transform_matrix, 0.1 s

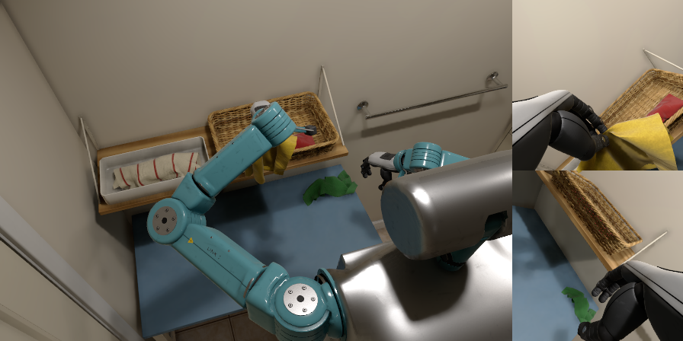R 417 -153 433, 0 0 -100, 95 33 1, 44, tips 15 17 124, 21 76 125, 4 77 125. L 488 171 671, 19 0 -98, -98 2 -19, 0, tips 16 -42 122, 22 -57 124, 3 -56 124. Base. Camera -164 346 1386, 60 -14 -79, -27 -96 -3
right matrix: -0.326 0.945 0.005 0.417 0.945 0.326 0.002 -0.153 0.001 0.005 -1.000 0.433; gripper: 0.044; thumb: 0.015 0.017 0.124; index: 0.021 0.076 0.125; middle: 0.004 0.077 0.125
left matrix: -0.015 -0.981 0.195 0.488 -1.000 0.016 0.002 0.171 -0.005 -0.195 -0.981 0.671; gripper: 0.000; thumb: 0.016 -0.042 0.122; index: 0.022 -0.057 0.124; middle: 0.003 -0.056 0.124
base: 0.000 0.000 0.000

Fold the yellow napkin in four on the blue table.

right matrix: -0.326 0.945 0.004 0.417 0.945 0.326 0.003 -0.153 0.001 0.005 -1.000 0.433; index: 0.021 0.077 0.125
left matrix: -0.015 -0.969 0.246 0.542 -1.000 0.014 -0.006 0.174 0.003 -0.246 -0.969 0.676; thumb: 0.020 -0.072 0.105; index: 0.019 -0.035 0.114; middle: 0.005 -0.046 0.119
